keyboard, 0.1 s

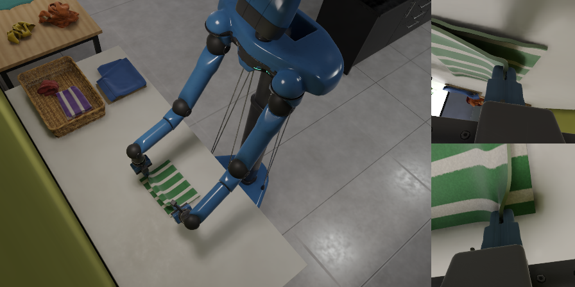R -235 1698 923, 16 99 1, -78 14 -61, 3. L -65 1701 735, -37 72 59, -79 11 -61, 3. Base. Camera 2554, 7 83 55, 100 -8 0

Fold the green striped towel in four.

R> a4 f6 s4 l1 x2 L> a4 f7 s4 x2
